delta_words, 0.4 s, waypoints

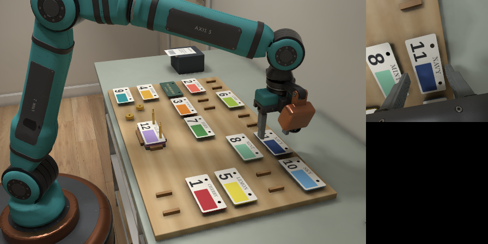R 237 503 843, 0 100 0, 95 0 30, 62. Camera 565, 0 49 87, 100 0 0

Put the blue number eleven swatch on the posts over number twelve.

R right 1 down 26 away 1 tipaway 0
